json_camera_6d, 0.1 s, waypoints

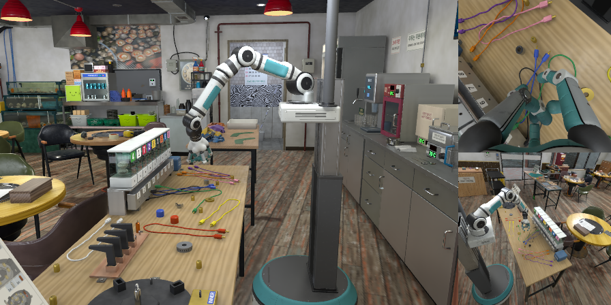R -140 41 1852, 15 75 64, -25 66 -71, 39, tips 0 28 100, 19 -6 146, 16 22 108, -16 22 108, -19 -7 146. Base. Camera 1418, -1 -98 -21
{"arm": {"position": [-0.140, 0.041, 1.852], "rotation": [0.956, 0.056, -0.286, -0.251, 0.659, -0.709], "gripper": 0.039, "thumb": [0.000, 0.028, 0.100], "index": [0.019, -0.006, 0.146], "middle": [0.016, 0.022, 0.108], "ring": [-0.016, 0.022, 0.108], "little": [-0.019, -0.007, 0.146]}, "base": [0.000, 0.000, 0.000]}

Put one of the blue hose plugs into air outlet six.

{"arm": {"position": [-0.139, 0.042, 1.857], "rotation": [0.927, 0.072, -0.367, -0.322, 0.655, -0.684], "gripper": 0.039, "thumb": [0.000, 0.028, 0.099], "index": [0.019, -0.006, 0.146], "middle": [0.016, 0.022, 0.108], "ring": [-0.016, 0.022, 0.108], "little": [-0.020, -0.006, 0.146]}, "base": [0.000, 0.000, 0.000]}
